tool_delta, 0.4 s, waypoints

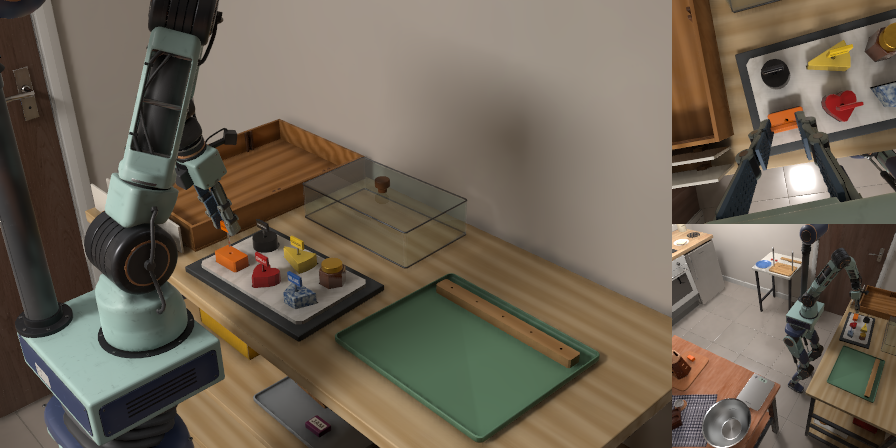R -266 823 1488, 22 96 20, 70 -1 -71, 35. Base. Camera 947, -2 49 87, 100 5 0

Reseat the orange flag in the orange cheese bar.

R496500511501501501495 B500500500
